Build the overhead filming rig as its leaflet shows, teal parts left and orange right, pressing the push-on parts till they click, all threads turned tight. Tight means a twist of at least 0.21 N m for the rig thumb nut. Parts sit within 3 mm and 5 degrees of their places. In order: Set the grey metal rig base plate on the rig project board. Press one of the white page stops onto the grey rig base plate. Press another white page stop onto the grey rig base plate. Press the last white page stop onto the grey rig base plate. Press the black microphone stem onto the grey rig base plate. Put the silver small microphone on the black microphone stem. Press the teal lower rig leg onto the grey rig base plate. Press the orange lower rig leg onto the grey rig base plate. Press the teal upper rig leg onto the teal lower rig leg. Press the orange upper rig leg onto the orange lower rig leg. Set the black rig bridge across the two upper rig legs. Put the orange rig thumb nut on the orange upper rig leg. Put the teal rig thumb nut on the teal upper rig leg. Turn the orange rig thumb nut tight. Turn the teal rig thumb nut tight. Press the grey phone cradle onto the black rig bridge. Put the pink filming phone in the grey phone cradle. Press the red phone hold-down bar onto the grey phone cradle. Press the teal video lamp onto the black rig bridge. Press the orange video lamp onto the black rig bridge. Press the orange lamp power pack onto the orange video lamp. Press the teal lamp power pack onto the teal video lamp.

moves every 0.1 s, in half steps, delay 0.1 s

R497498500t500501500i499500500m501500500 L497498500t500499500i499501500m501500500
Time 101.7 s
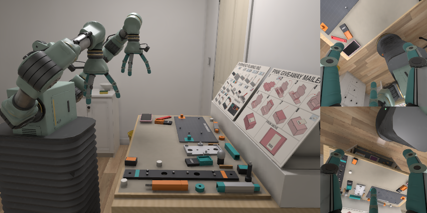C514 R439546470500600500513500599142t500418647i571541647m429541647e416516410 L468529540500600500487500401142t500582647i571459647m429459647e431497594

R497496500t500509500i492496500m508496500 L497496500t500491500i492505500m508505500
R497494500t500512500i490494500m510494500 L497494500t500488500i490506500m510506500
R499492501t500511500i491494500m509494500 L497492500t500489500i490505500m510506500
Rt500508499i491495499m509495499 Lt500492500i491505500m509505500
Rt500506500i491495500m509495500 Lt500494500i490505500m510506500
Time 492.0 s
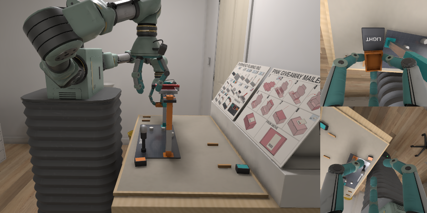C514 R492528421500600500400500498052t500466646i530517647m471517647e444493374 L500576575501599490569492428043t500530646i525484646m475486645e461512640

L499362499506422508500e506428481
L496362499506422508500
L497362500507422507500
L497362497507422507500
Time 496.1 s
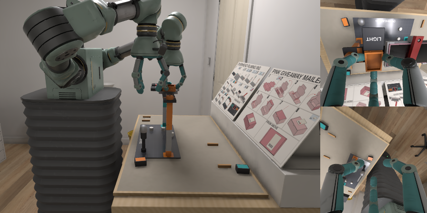C514 R492528421500600500400500498052t500466646i530517647m471517647e444492374 L512537481496599513448487584043t500530646i526485646m475486646e493487540

L497514506497498497500
L496514504
L497514503
L496512502
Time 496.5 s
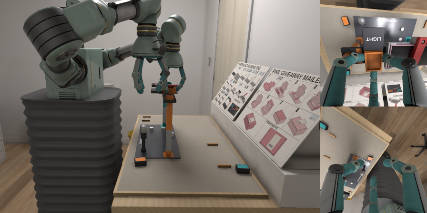C514 R492528421500600500400500498052t500466646i530517647m471517647e444492374 L512539481497599512446489584043t500530646i526485646m475486646e495490542

L497510503
L497508503
hold
Lt501485494i482515491m512508495
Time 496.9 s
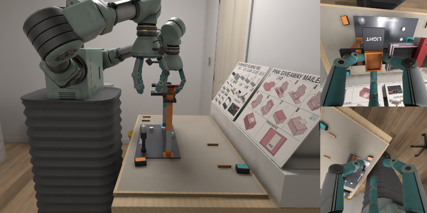C514 R492528420500600500400500498052t500466646i530517647m471517647e444493374 L512541481497599512446489584043t500530646i526485646m475486646e495491542

hold
hold
L497504503t501475489i472521482m523514488
L496510504t501467483i462526472m533520479
L496514504t501466482i462526471m533520478
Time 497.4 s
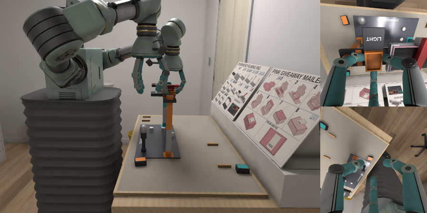C514 R492528421500600500400500498052t500466646i530517647m471517647e444492374 L512542481497599512446489584042t500530646i525485646m476487645e496491543

L496520504t501466482
L497524503t501467482
L497530503t501467482i462527471m531518480
L494534503t500469484i461523473m534519477
